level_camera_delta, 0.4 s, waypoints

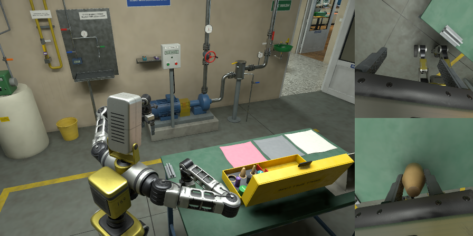R 50 997 907, 7 100 2, 31 0 -95, 43. L -204 784 1254, 0 100 0, 62 0 -79, 110. Base. Camera 1037, -1 49 87, 100 2 0

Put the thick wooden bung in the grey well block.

R505488502500500500490 L500500500 B500500500
